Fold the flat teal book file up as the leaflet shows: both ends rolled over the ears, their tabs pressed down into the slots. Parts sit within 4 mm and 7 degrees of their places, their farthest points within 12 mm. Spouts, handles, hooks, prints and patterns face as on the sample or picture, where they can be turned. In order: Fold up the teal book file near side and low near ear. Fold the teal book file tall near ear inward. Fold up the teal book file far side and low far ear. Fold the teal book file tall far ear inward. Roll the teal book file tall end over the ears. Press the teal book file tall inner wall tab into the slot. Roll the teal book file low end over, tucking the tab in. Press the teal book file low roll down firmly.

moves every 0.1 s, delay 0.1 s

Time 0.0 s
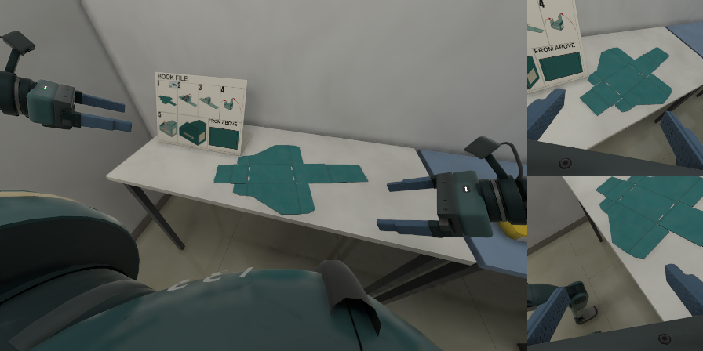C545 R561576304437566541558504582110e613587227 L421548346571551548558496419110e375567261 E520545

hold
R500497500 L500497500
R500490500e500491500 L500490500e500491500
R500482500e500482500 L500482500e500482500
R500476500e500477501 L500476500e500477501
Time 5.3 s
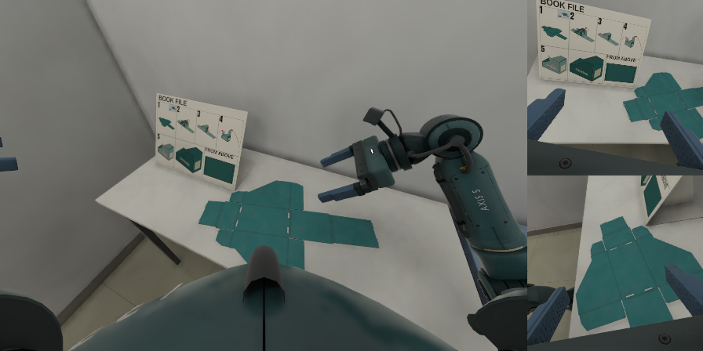C545 R533576321427566517527504596110e608587266 L387548313550551570582496444110e374574224 E500546

L500501500e506515518
R499501501500500500460 L501502500500500500460e506514518
R496505503 L506505500499502501460e504509510
R492510507500500499500 L513509499498504504460e502504502
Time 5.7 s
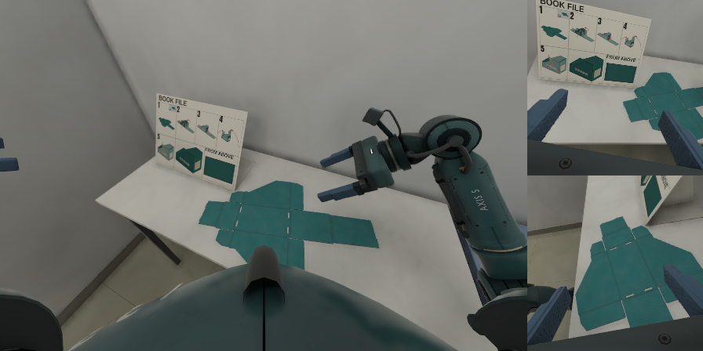C545 R532577321427566517527504596097e607587266 L388549313551552569582496443096e376579230 E500546

R485519513500500498500 L524517499498506507460
R479528518500500497500 L534525499497509510500
R474534522500500497500 L540529500496511511500
R473535524500501497500 L541530501496512512500
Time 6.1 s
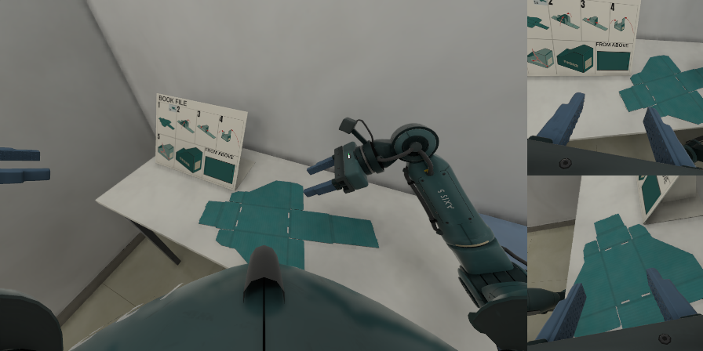C545 R524587328430569517527504596070e601591270 L400558313551561561575504433060e377580229 E500546

R472536523500501497500 L541530502496512512500
R472537523500500497500 L539530504496512512500
R471537523500500497500e472511511 L539530506495512512500
R471537521500501497500 L539530509496512512500
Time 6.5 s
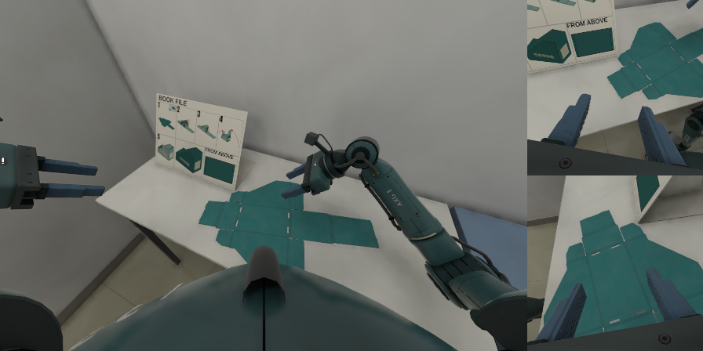C545 R512603338433572517527503596070e590595276 L417571314549573547560511421056e374576230 E500546

R474534518501501497500 L536528510496511511500
R477531515501501497500 L534525510497510510500
R479527512500500497500 L532522509497509509500
R482522509500500498500 L527519506498507507500e491467525
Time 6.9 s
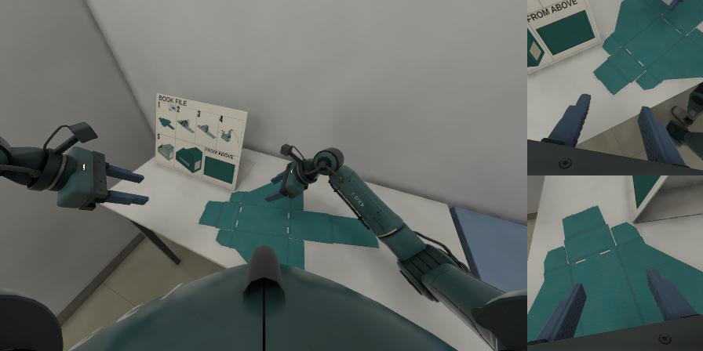C545 R502616344436575517527502596070e581597279 L432583317543583536545515412056e367559239 E500546

R486518507 L521516504498505505500e501497525
R486518506500501499500 L522515504499505504500e511522529
R486519507500501498500 L524516505498505506500
R486518506 L526516502498506506500
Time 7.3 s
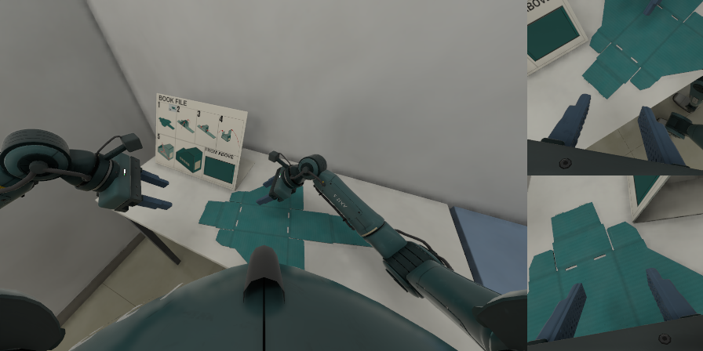C545 R495624347437576518528501596070e575598281 L442590319538587531537516409056e370564251 E500546

R487518505500500499500 L526516499498506506500
R487517504500500499500 L526517497498506506500
R487516504500500498500 L528519496498506507500
R488515504 L534526493497508509500
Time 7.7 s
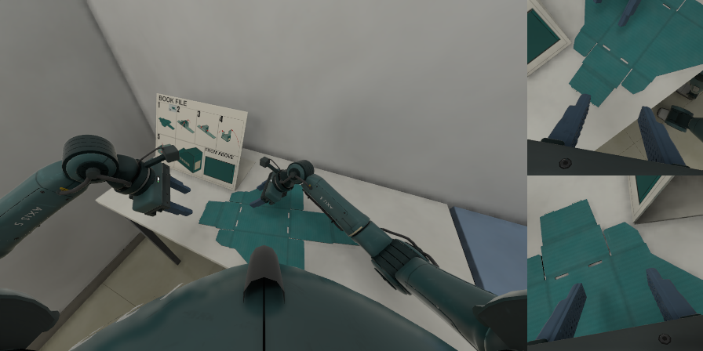C545 R490631349439577517528501596070e570599282 L453597318532591525527516405056e379575263 E500546

R490512503500500499500 L539532489496511511500
R495508502 L536537488496512512500
L529539488496512512500
L521542489495512512500
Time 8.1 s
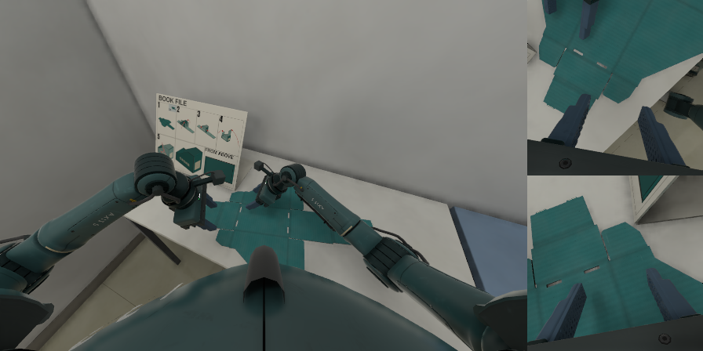C545 R487635350440578517528500596070e567599283 L467612313520597515509514401056e393584274 E500546

L515543491495512512500
L509544495496511511500
L506542498497510510500e518512503
L503532500498508508500
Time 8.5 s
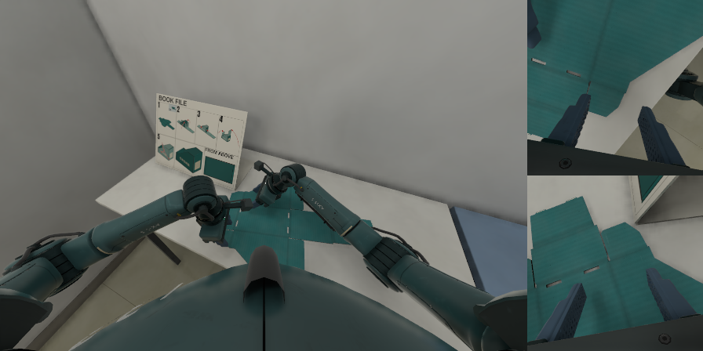C545 R487635350440578517528500596070e567599283 L472630311505600507490508401056e401590277 E500546

L501521500498505505500
L500510500499502502500
hold
L500500500
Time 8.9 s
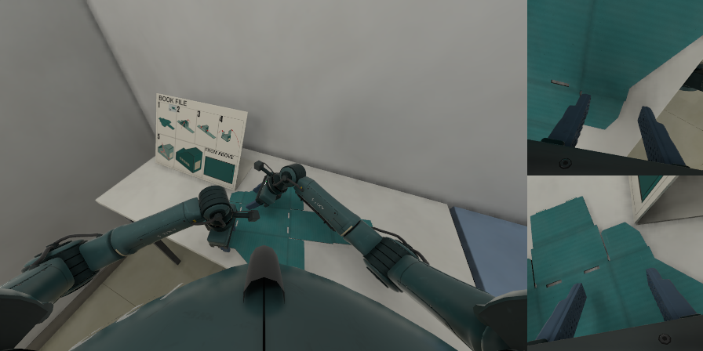C545 R487635350440578517528500596070e567599283 L472636311501600505485505401056e404591278 E500546

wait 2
R500503500 L500503501
R500506499 L500507501
R499511499 L501513502500501500500
R499515499500499500500 L501516503
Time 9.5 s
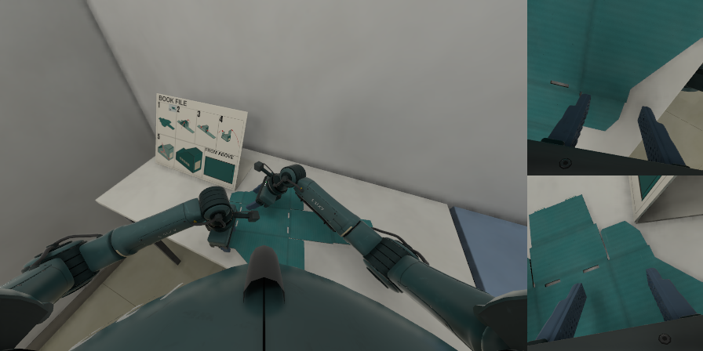C545 R487636350440578517528500596070e567599282 L472638311501600505485505401056e404591277 E500546

R499519499e495505495 L501516503
R500519499e495505494 L501514502
R500517500 L500510502
R501519500 L500506502
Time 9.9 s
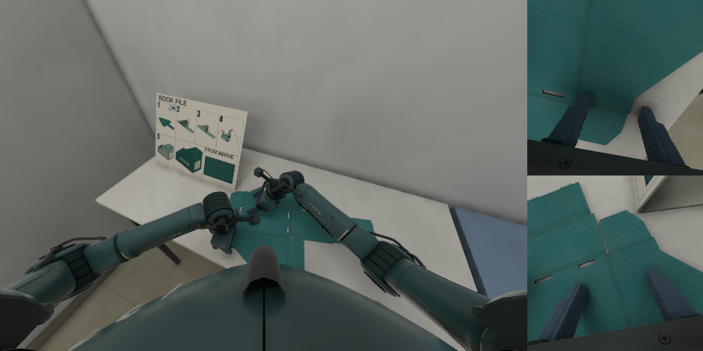C545 R487642350439577517527500596070e565600281 L472644312501600505485505401056e404592277 E500546

R501522500
R501524500
hold
hold
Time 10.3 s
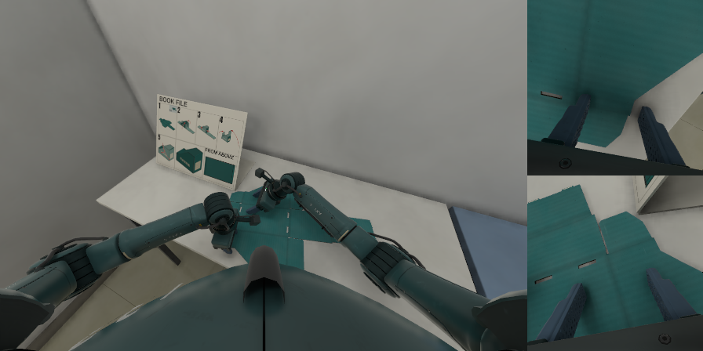C545 R487642351437576518527500596070e565601282 L472644313501600505485505401056e405593278 E500546

R502525497 L500504505
R503526494 L501502508
R503527494 L501501512
L501501514
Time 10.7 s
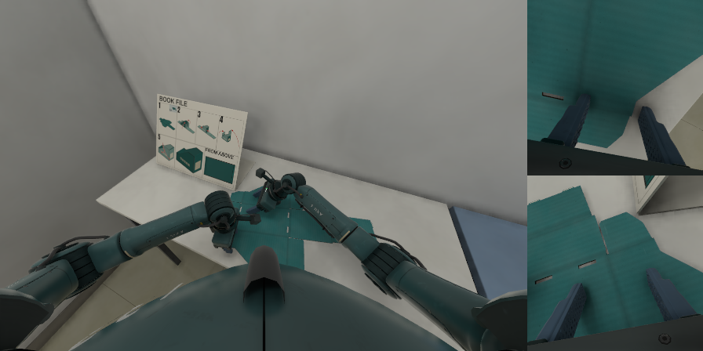C545 R487642351436575518527500596070e565601281 L473644315501600504485504401056e405592279 E500546

L501501512
R503527494 L500500509
L500497509
L500494509
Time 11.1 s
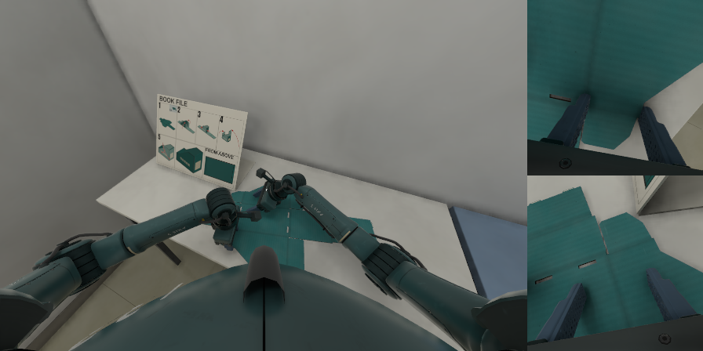C545 R487642351436575518527500596070e566601281 L473644316500600503484504401057e406592280 E500546

L500490509
L501488510
L501486512
L501485513
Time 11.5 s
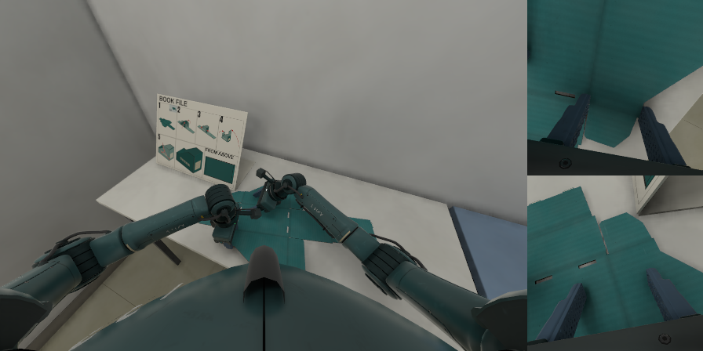C545 R487642351436575518527500596070e566601281 L473640316500600503484503401057e406591281 E500546

L501486514
L501488514
L501492512
hold
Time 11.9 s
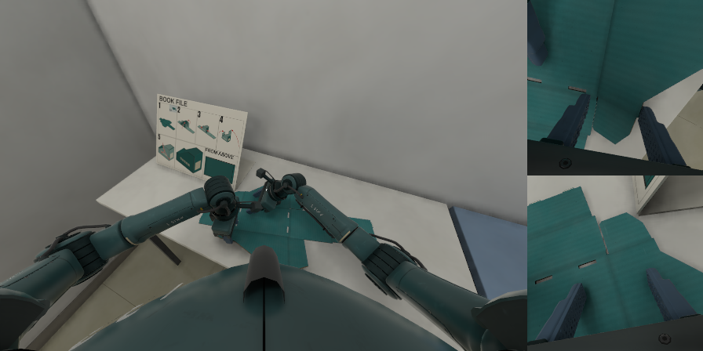C545 R487642351436575518527500596070e566601281 L473635318500600503484503401056e407589283 E500546

hold
hold
L500500501504500499500
R504527495 L500501494506500499500
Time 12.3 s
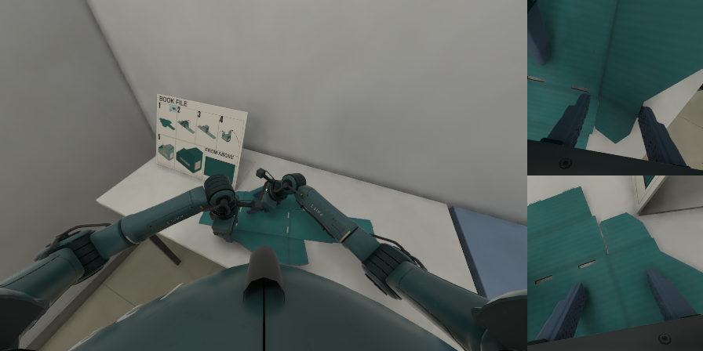C545 R487642351436575518527500596070e566601281 L473635318501600505484505401056e406589283 E500546

L499508488507500499500
L498516488507499499500
L498518494507499499500e493508483
L499515501507500499500
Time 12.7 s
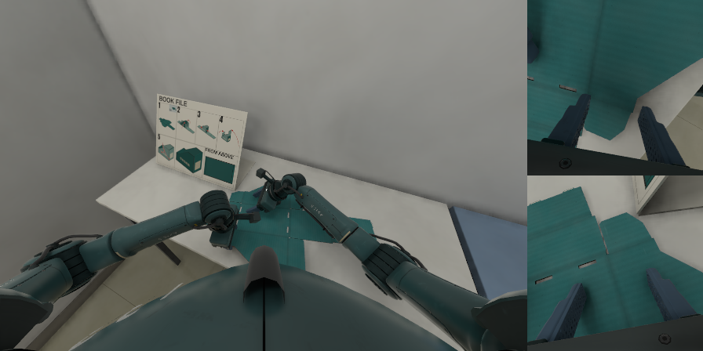C545 R487642350436575518527500596070e566601281 L473640314502599515485516402056e403592277 E500546

L500509507507500499500
L501502511507500499500
L501494511508500498500
L501488510508500498500
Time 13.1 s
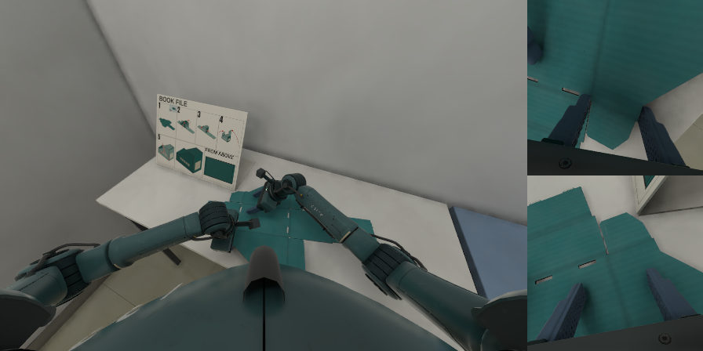C545 R487642351436575518527500596070e566601281 L473641316504597526485526405056e401592275 E500546

L501485513508500499500
L502484516506500499500
L502486521501500500500
L503489525497499500500
